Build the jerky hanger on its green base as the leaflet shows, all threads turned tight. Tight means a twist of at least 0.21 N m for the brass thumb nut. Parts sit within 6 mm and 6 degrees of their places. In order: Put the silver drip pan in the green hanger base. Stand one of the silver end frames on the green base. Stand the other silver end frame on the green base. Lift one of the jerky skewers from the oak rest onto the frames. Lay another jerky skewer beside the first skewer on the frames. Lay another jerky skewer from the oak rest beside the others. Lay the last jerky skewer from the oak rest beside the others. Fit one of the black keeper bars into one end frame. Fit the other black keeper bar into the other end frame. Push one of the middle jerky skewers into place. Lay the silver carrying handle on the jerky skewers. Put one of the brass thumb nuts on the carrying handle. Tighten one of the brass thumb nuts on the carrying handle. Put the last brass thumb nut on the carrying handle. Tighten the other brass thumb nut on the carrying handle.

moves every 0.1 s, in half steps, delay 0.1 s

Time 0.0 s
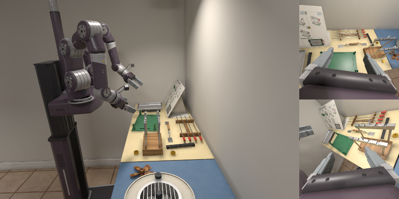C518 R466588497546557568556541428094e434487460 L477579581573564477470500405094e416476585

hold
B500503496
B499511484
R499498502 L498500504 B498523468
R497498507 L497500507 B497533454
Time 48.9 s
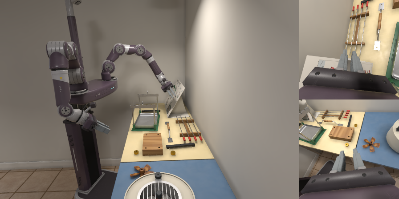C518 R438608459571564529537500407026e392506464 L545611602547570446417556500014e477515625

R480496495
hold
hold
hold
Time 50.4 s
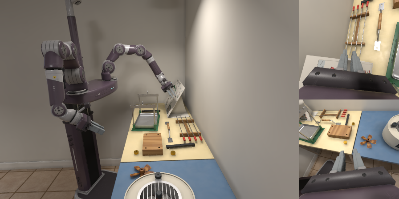C518 R433607456572564526535499406026e388505461 L545611601547570446417555500014e477515622

B517451501
B518445501
B518444502
B517447502
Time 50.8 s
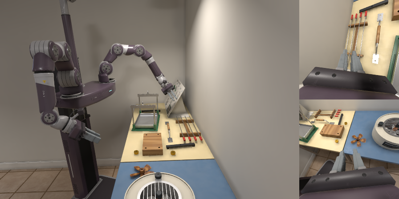C518 R433607434572564527535500406026e388505440 L544611579547570447417556500014e476515602

B515455501
B512466501
B507480501
hold
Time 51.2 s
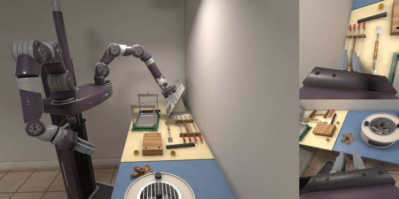C518 R433607413572564527536500407026e388505420 L543611559548570447417556499014e475515582

hold
hold
hold
hold
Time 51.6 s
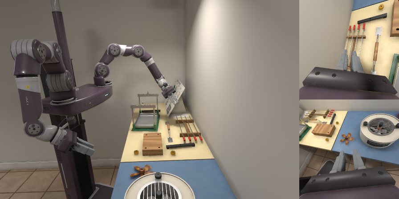C518 R433607413572564527536499407026e388505418 L543611559548570447417556499014e475515580

L500498494
hold
hold
hold
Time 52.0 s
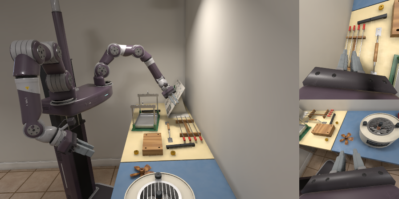C518 R433607412572564527536500407026e388505418 L543611558547570447417556499014e475515580

hold
L498516500
L498534500
L496554500
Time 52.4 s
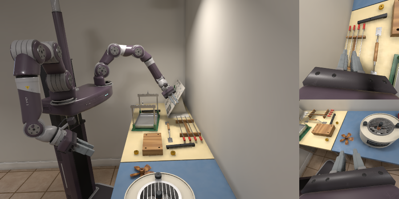C518 R433607412572564527536499407026e388505418 L543612558547570447417555499014e476516580

L494572504
L490584508500502498500
L484590510
L484584510
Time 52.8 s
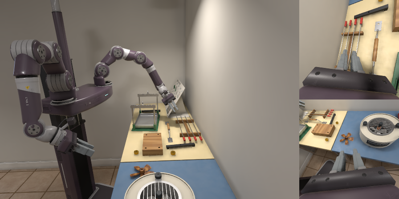C518 R433607412572564527536499407026e388505418 L542627559547570446417555500014e479529582

L488574506
L502556496
L512542486
L514526484502500500500
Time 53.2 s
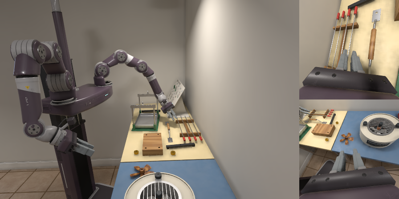C518 R433607412572564527536499407026e388505418 L541643559547570446417556500014e480543583

L510514488
L504506496
L502500500
hold
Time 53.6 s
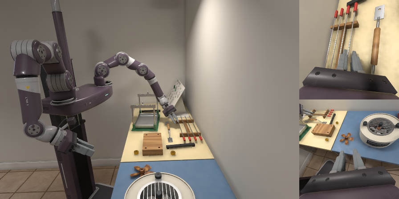C518 R433607412572564527536499407026e388505418 L543648557547570446417555501014e481548581

hold
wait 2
L506510492
L512520484502500498500
L515526482
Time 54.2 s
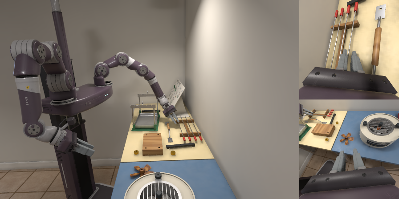C518 R433607412572564527536499407026e388505418 L544649556547570446417556501014e482549580

L517524481
L514520484
L508512490
L504506496
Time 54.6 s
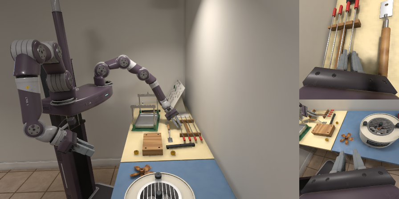C518 R433607412572564527536499407026e388505418 L548654552547571447417556501014e483556577

hold
hold
L498498500500500500485
hold
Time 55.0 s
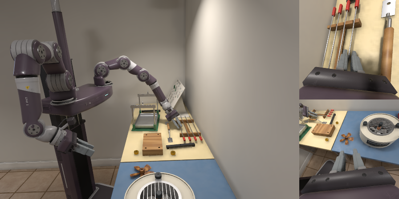C518 R433607412572564527536499407026e388505418 L548655551547570447417556501014e483557576

hold
hold
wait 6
L498480500
L496456500
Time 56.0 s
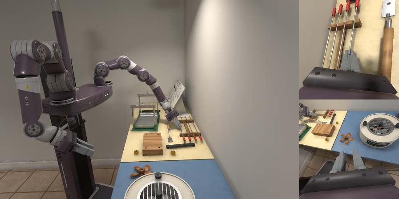C518 R433607412572564527536499407026e388505418 L548655551547570447417556501004e483557576

L490430502500502500500
L478412505
L468400507498504500500
L460396507
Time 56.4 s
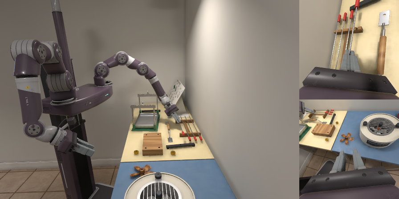C518 R433607412572564527536499407026e388505418 L546642551547571447418557502004e482543576

L452396509498506502500
L448398510498506502500
L446400512498506502500
L444402514498506502500
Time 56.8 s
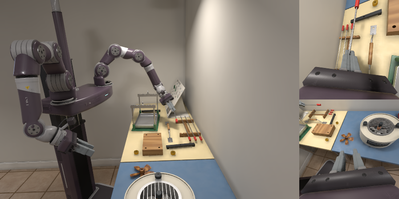C518 R433607412572564527536499407026e388505418 L537620554546570446418557503004e475521578

L438404516498506500500
L434406516498506500500
L430410518498506502500
L427416522498506502500
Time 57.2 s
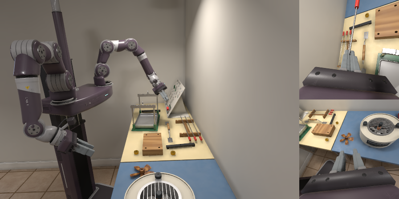C518 R433607412572564527536499407026e388505418 L524600557545570444418557506004e462501579

L421422526498506502500
L419430530
L413440535498504502500
L407450541500504502500
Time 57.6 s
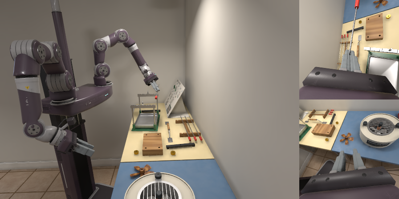C518 R433607412572564527536499407026e388505418 L508584562543570443418557508004e447487580

L405466547500504502500
L403482551
L408504557
L414524563
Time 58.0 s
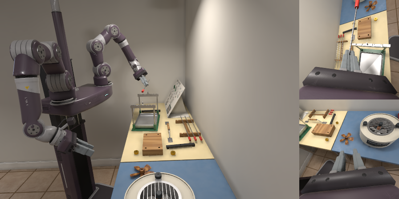C518 R433607412572564527536499407026e388505418 L487576572542570442418557509004e432479581

L432548564
L450570561
L471584551500500502500
L487588538
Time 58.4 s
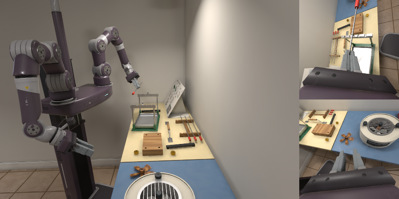C518 R433607412572564527536499407026e388505418 L472585585541570441418556510004e431484593

L495578522
L498564510
L498546502
L498530500
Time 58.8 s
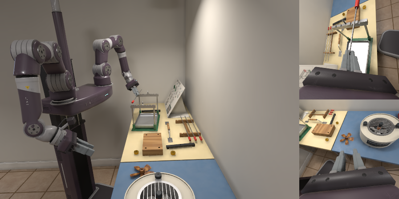C518 R433607412572564527536499407026e388505418 L471602591541570441418556509004e435497605

hold
L498504500
hold
hold
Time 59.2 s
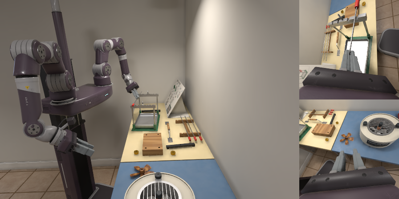C518 R433607412572564527536499407026e388505418 L470606591541570442418556510004e436500607

hold
hold
hold
L502498500
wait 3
L500506506
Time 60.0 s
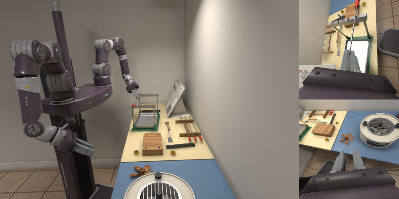C518 R433607412572564527536499407026e388505418 L471606591541570442418556510004e436500607

L502512508502500500500
L502512506
L500508502
L500506502
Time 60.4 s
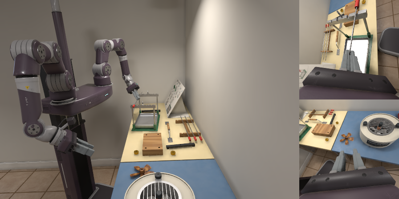C518 R433607412572564527536499407026e388505418 L471609592541571442418556510004e437502608

L500506500
L500506500
L498504500
L500504502
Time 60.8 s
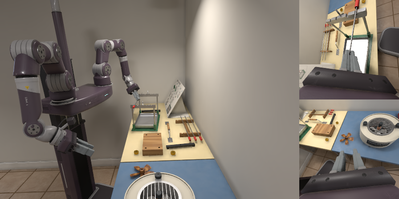C518 R433607412572564527536499407026e388505418 L471610592541571442418556510004e437503609

L500502500
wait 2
L500500500
hold
L500500500500500500511
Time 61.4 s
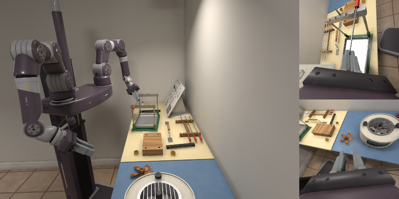C518 R433607412572564527536499407026e388505418 L471611592541571442418556510004e437504609

hold
hold
hold
L498496502
L490484512
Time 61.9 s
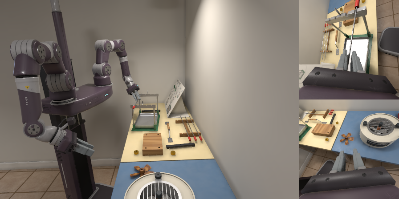C518 R433607412572564527536499407026e388505418 L471611592541571442418556510015e437504609

L485470522
L493452526
L511440522500498500500
Re500500502 L548456493498496500500e521466481
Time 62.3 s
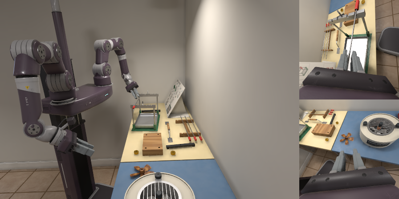C518 R433607412572564527536499407026e388505418 L469605596541571443418556510015e434499608

L581480462498496500500
L599494449498496500500
L600500447500496498500
L601502449500494498500
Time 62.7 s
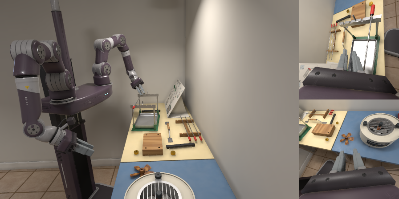C518 R433607412572564527536499407026e388505418 L484599590542571443417555508015e442494602

L599502451498492498500
L601506453
L601512455500494498500
L599522457500494498500
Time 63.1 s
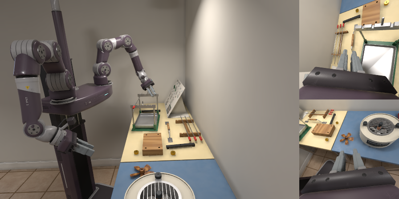C518 R433607412572564527536499407026e388505418 L506600579544571445417555504015e455497594

L597532461500494498500
L591546465500494498500
L583560470
L573576476
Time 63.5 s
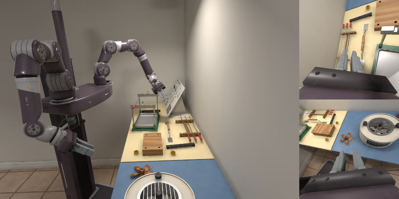C518 R433607412572564527536499407026e388505418 L527607571546571446416555502015e467507589

L563586480
L553592480
L547594481
L541590479
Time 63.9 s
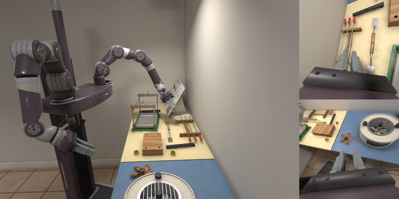C518 R433607412572564527536499407026e388505418 L541625566546571446416555501015e478527586

L537582477
L531568475
L525552475
L519534479
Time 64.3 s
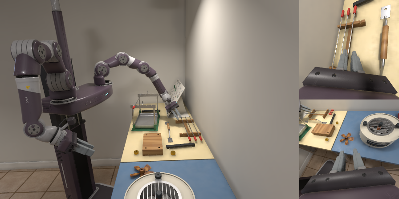C518 R433607412572564527536499407026e388505418 L550643561546571446417555501015e484546583

L512522484
L506510492500498498500
hold
L498498500
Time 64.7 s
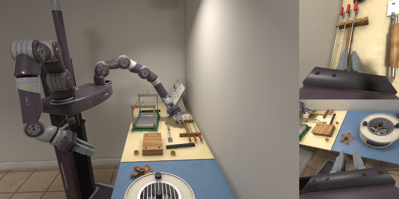C518 R433607412572564527536499407026e388505418 L553649557547570446417556501015e484553580

hold
hold
hold
L504506490
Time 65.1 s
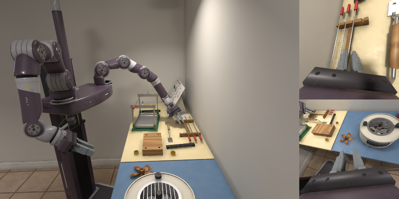C518 R433607412572564527536499407026e388505418 L553649557547570447417556500015e484553580

L509516480
L513522478
L515524480
L512520484
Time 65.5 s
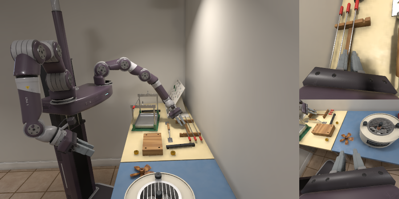C518 R433607412572564527536499407026e388505418 L556652553547570447417556501015e485557578

L506512490502500498500
L504504496
L500500498
hold
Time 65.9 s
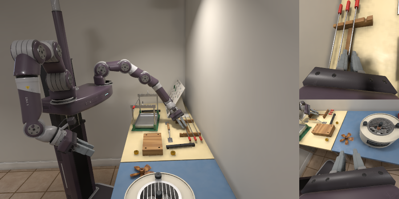C518 R433607412572564527536499407026e388505418 L557655551547570447417556501015e485562576

hold
hold
L500498502500500500485
hold
hold
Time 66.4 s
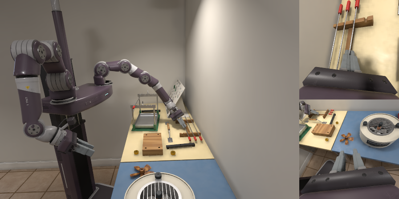C518 R433607412572564527536499407026e388505418 L557655551547571447417556501004e485562576

hold
L498498500
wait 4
L496498500
hold
hold
hold
L496478502
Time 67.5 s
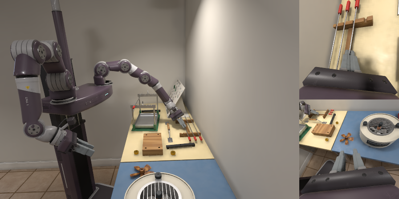C518 R433607412572564527536499407026e388505418 L557655551547571447417556501004e485562575

L494456502
L486434502
L472418503498502500500
L458406503
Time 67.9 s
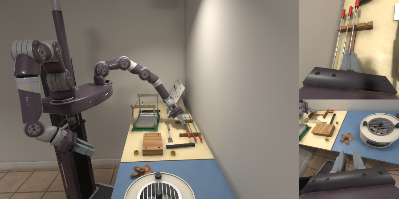C518 R433607412572564527536499407026e388505418 L556647551548571448418557501004e485552576

L446404504498504502500
L440406506
L436408506498504502500
L432410506
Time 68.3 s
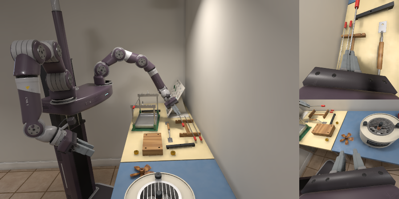C518 R433607412572564527536499407026e388505418 L546628552547570447418557501004e480530577

L430412508500504500500
L428414510500504500500
L426416510498504502500
L424420512498506502500
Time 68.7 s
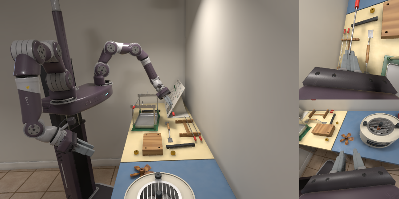C518 R433607412572564527536499407026e388505418 L531609554547570447418557503004e469509578

L420422514
L418426516498504502500
L417430518498504502500
L415434522
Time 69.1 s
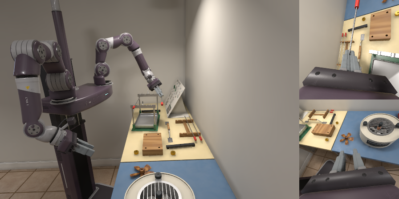C518 R433607412572564527536499407026e388505418 L514593557545570445418557505004e454493578

L413440525498504502500
L407448531498504502500
L407458535498504502500
L405470543500504502500
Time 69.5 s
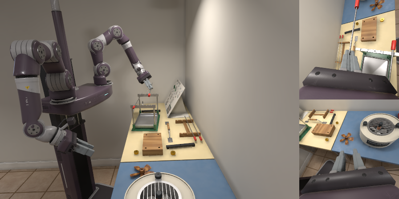C518 R433607412572564527536499407026e388505418 L498581562544570444418557506004e438481578

L407484551500504502500
L420508562498504502500
L440530572500504502500
L478556573
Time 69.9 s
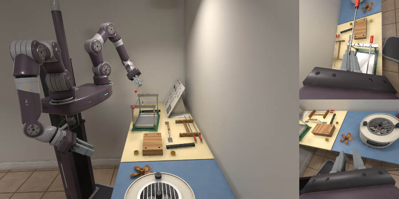C518 R433607412572564527536499407026e388505418 L476576573543570443418557507004e427477581

L512574566500502502500
L530582551
L531582535502500500500
L521574519
